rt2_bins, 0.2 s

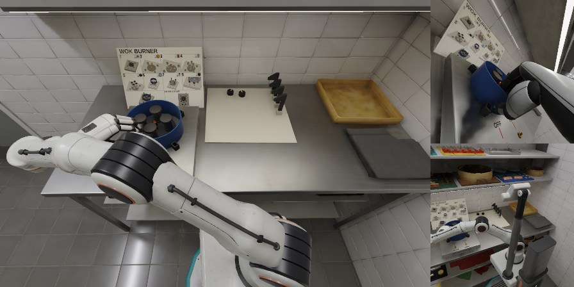R 522 446 127, 27 -46 -85, 67 -54 51, 30, tips 22 41 176, 30 92 178, 6 92 178, -17 95 173, -39 95 155. Base. Camera 15 152 711, 60 -6 -80, -10 -100 0

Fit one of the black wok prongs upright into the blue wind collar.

0 128 128 128 128 128 128 199 128 128 128 128 128 128 128 128 128 128 127 128 128 128 128 128 128 128
